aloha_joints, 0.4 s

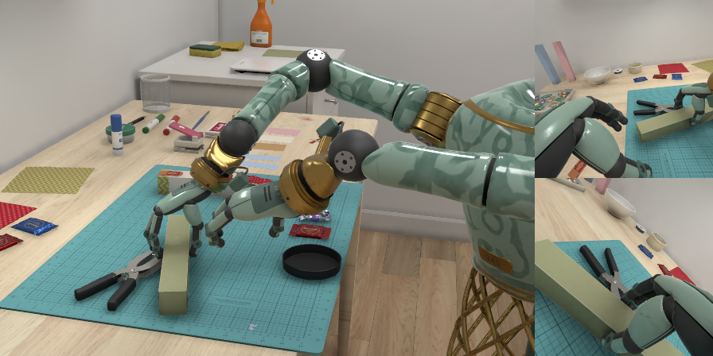R joints 124 57 39 95 -110 -44 77, 489 -313 34, 7 13 -99, 89 -45 0, 38, tips 13 14 105, 18 64 106, 4 63 105. L joints 105 10 83 69 103 42 -128, 479 -108 148, -20 -54 -82, -94 34 0, 58, tips 13 -4 105, 18 -75 106, 3 -74 105. Torso joints 543. Camera 862 565 517, -49 -80 -36, -86 52 2
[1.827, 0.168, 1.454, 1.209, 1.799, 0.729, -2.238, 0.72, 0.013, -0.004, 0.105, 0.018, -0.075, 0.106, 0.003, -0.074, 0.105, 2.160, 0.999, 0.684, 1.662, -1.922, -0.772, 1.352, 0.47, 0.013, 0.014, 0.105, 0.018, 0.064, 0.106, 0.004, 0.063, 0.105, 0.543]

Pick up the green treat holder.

[1.827, 0.168, 1.453, 1.209, 1.798, 0.729, -2.237, 0.72, 0.013, -0.004, 0.104, 0.018, -0.075, 0.105, 0.003, -0.074, 0.105, 2.160, 1.000, 0.684, 1.662, -1.923, -0.772, 1.353, 0.25, 0.013, 0.020, 0.104, 0.018, 0.058, 0.105, 0.003, 0.060, 0.105, 0.543]
